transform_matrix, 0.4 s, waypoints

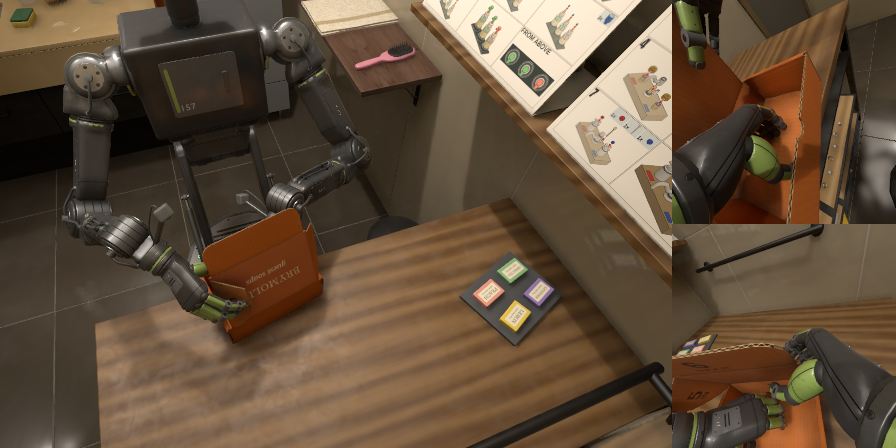R 537 -54 984, 3 79 -61, 100 -4 0, 49, tips 15 19 124, 20 84 125, 4 83 125, -13 80 122, -28 81 110. L 455 8 837, 0 0 -100, -69 72 0, 56, tips 15 -13 124, 21 -86 125, 3 -82 124, -13 -83 122, -27 -85 110. Base. Camera 963 -26 1734, -55 23 -81, 35 93 3
right matrix: 0.021 0.999 0.032 0.537 0.612 -0.038 0.790 -0.054 0.791 0.003 -0.612 0.984; gripper: 0.049; thumb: 0.015 0.019 0.124; index: 0.020 0.084 0.125; middle: 0.004 0.083 0.125; ring: -0.013 0.080 0.122; little: -0.028 0.081 0.110
left matrix: -0.721 -0.693 -0.003 0.455 -0.693 0.721 0.003 0.008 0.000 0.005 -1.000 0.837; gripper: 0.056; thumb: 0.015 -0.013 0.124; index: 0.021 -0.086 0.125; middle: 0.003 -0.082 0.124; ring: -0.013 -0.083 0.122; little: -0.027 -0.085 0.110
base: 0.000 0.000 0.000

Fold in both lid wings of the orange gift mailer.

right matrix: 0.016 1.000 0.013 0.537 0.612 -0.021 0.791 -0.047 0.791 -0.005 -0.612 0.981; gripper: 0.046; thumb: 0.015 0.019 0.123; index: 0.021 0.080 0.125; middle: 0.004 0.082 0.125; ring: -0.012 0.078 0.122
left matrix: -0.720 -0.692 -0.037 0.450 -0.693 0.720 0.031 0.011 0.005 0.048 -0.999 0.819; gripper: 0.052; thumb: 0.015 -0.014 0.124; index: 0.021 -0.081 0.126; middle: 0.004 -0.081 0.125; little: -0.027 -0.084 0.110
